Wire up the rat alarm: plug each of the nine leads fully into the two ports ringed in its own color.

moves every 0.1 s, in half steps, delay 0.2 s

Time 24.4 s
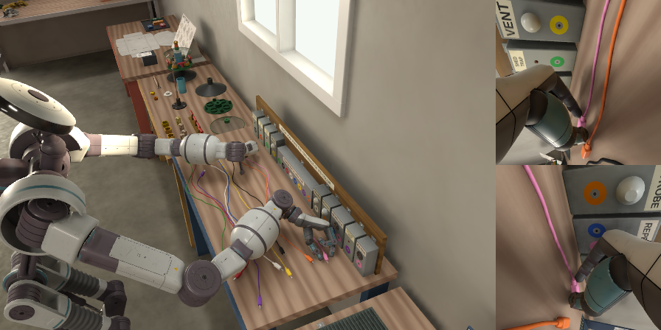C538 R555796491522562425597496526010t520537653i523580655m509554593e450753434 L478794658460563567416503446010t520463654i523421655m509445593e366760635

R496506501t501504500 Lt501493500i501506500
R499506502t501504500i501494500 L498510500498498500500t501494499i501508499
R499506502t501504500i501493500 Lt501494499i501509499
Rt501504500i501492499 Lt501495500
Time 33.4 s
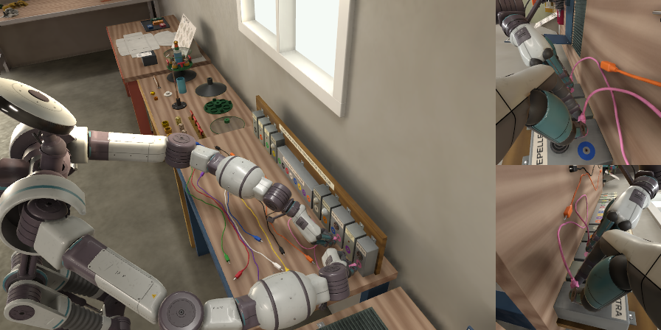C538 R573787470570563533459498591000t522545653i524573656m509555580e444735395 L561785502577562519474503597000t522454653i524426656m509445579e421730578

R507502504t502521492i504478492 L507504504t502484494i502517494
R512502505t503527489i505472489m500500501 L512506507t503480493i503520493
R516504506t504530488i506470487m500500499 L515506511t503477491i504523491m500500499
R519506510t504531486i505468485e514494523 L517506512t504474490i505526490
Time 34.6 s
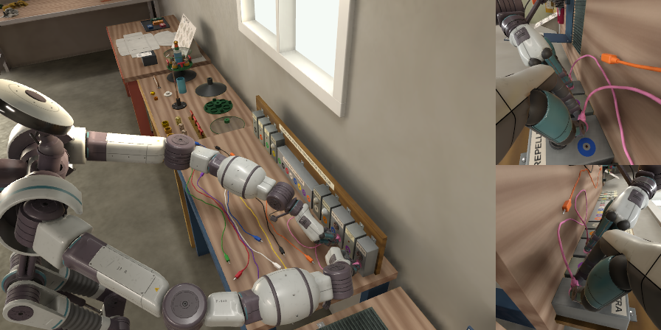C538 R576787471570563533459498591000t522547652i525573655m509556579e447735401 L563785503577562518475503597000t522451652i526426656m509445579e422729573

hold
R515512509 L514512515
R510508506 L508508508
R505504503 L505506505
R502502501t502522491i503474489 L500502502t503478491i503527489
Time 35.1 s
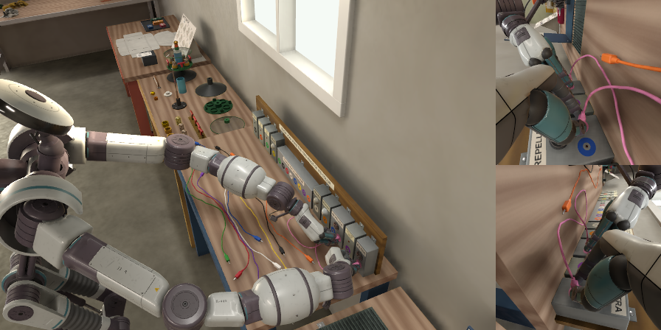C538 R576787471570563533459498591000t522547652i525573656m509556578e447735401 L563785503577562518475503597000t522451652i526425656m509445579e422729574

R502502501t501508497i501491497 L499502502t501492497i501510497
R500500502t501500500i501500500 L499502502t501500500i499500500
R500500502t501500500i501501500 L496502501t500501500i497499500
R498498500i501501500 L496498501t500501500
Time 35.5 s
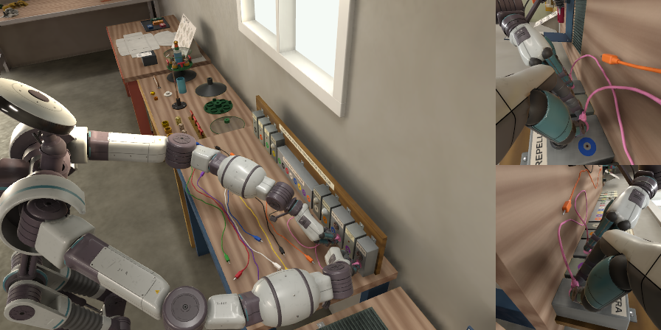C538 R575787471570563533459498591000t521546652i524572655m509556578e446735399 L563785503577561519474503596000t522451652i529425656m509445579e421729576

R494490499t500500499 L493492498t500501500i499500499e500490510
R486482495i500501500 L484482496i500501499
R477476489t500496499i499505499m500500502 L460474489t501504500i500498499
R466474488t500493501i499506499m500499507 L437470489500498500500t500508500i498496498m500501506
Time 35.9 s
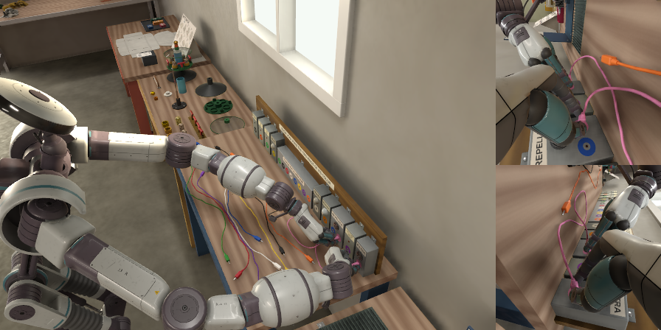C538 R575786471570563533459498591002t522544653i525575656m509556578e445734397 L562785503576562519474503596000t521453652i526422657m509445579e421728577

R455474493500504500500i499504499m500498509e472482443 L430476517500488500500t500508500i498497499m500502509
R452474497500508500500i499501500m500498509e466476436 L433486556500480500500t500506501i498499500m500502509
R460482504500514500500m500500507 L440496581498472500500m500500508
R472492511500520502500m500500503 L446500590498468500500t500502501i499501500m500500503
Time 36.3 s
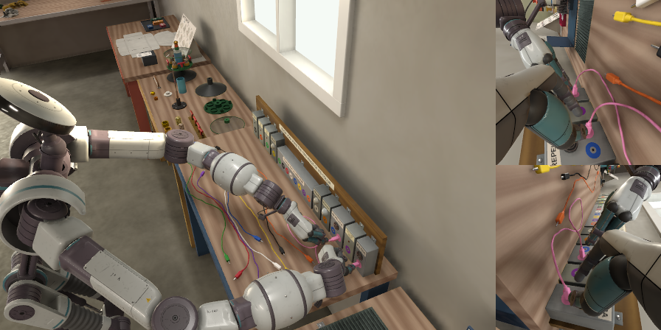C538 R568781469571563532460498592009t522538653i524580655m509555584e440732387 L551779503576561522470502595006t521460652i524420655m509446584e417732588

R479496515502524501500m500500503 L452502590500466500500t500501500m500500503e456540554
R483498514502526500500m500500502 L453502592500464502500m500499502e458530547
R481500515500524500500m500500502 L450504591500464502500e459530543
R481498515500524500500 L452502590502464500500m500499502e460526539
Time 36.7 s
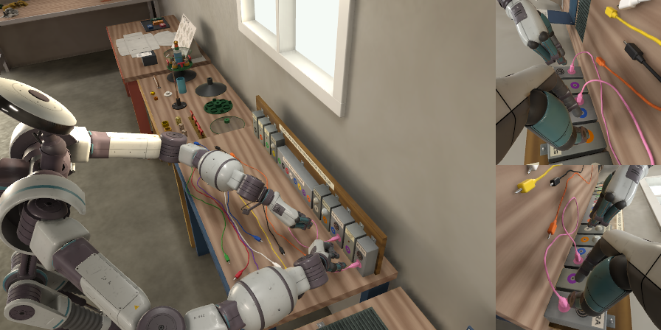C538 R561778470574563521474498597010t522537653i524580655m509554590e435727378 L539778522569562538450504586009t521463653i523420655m509447590e406742603

R483500514500522500500m500500501 L455504585502468500500e465522533
R487498515500520500500 L461502577500470502500e470518530
R485504516500520500500 L462506573500472502500e473516525
R485502516500520500500 L464504571502472501500e473512525
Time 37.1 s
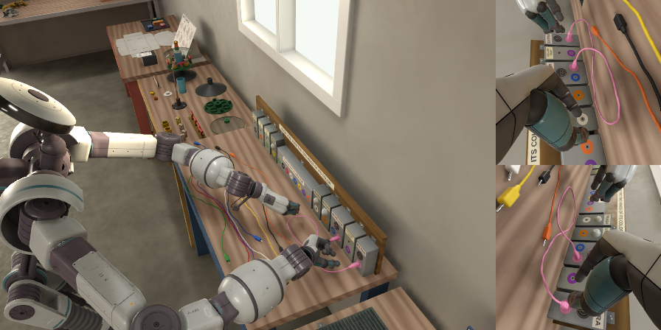C538 R558778472577563507492498600010t522537653i524580655m509554592e434719374 L528778542558562553430504571010t521463653i523420655m509446593e397748612

R487498514502520500500e494530501 L464502573502472500500e475508525
R487504514500522500500 L459504578500470502500e473510525
R487502515500524500500 L455502587500466502500e469510526
R486498520500526500500 L455500591500464500500e469508526
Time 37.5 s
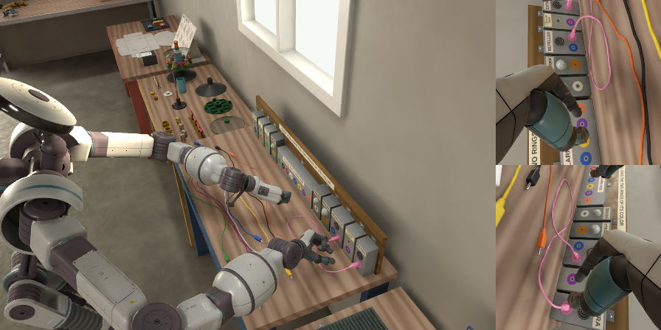C538 R555778476578563496507498600010t522537653i524580655m509554593e434720374 L519778559546562564417504555010t521463653i523420655m509446593e391750618

R486502518500526500500 L453504594500464502500e470506528
R486504518500526498500 L453504594500464502500e471504526
R486502518500526498500 L453502594500464502500e471504526
R488502517500526500500 L453504594502464501500e471502526
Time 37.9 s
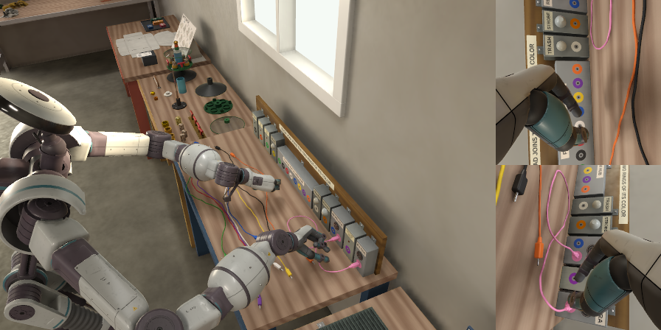C538 R551779479575563482526498597010t522537653i524580655m509554593e434729377 L508778579528563573406504533010t521463653i523420655m509446593e384752625

R486504518500526500500 L453502594502466501500e473502523
R486504518500526498500 L455500595500466502500e473500523
R486508518498526499500 L454504596500464502500e474498521
R488506517498526500500 L454502596500464502500e474498521
